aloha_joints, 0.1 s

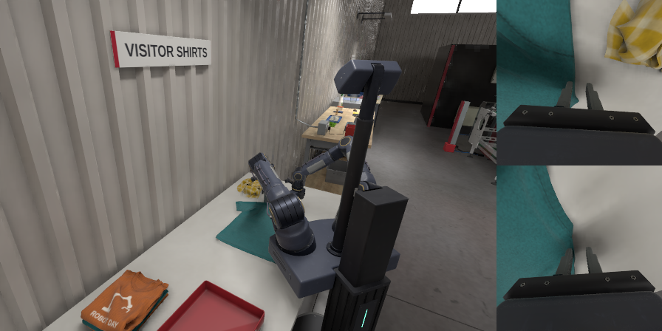R joints 13 64 27 91 -64 50 32, 506 -125 33, 0 0 -100, 35 -94 0, 26. L joints -7 83 18 46 -44 57 95, 648 5 33, 9 -6 -99, 86 -50 11, 26. Torso joints 590. Base. Camera -693 664 889, 86 -34 -39, -35 -94 4
[-0.128, 1.446, 0.319, 0.801, -0.764, 0.999, 1.652, 0.24, 0.221, 1.118, 0.464, 1.586, -1.125, 0.874, 0.559, 0.23, 0.590, 0.000, 0.000, 0.000]

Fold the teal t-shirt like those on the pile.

[-0.133, 1.406, 0.318, 0.835, -0.755, 1.007, 1.671, 0.24, 0.214, 1.077, 0.472, 1.606, -1.097, 0.893, 0.586, 0.23, 0.590, 0.000, 0.000, 0.000]
